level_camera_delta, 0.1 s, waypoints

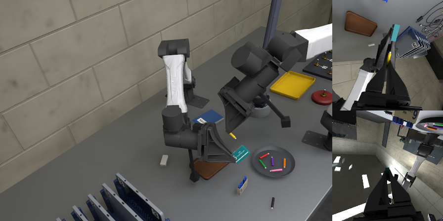R 97 652 573, 94 -3 -34, 33 39 86, 9. L 99 572 610, -70 71 -8, -31 -41 -86, 6. Camera 792, -8 62 78, 99 14 0

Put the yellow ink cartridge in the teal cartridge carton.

R500499499500500500498 L496506496500500500497
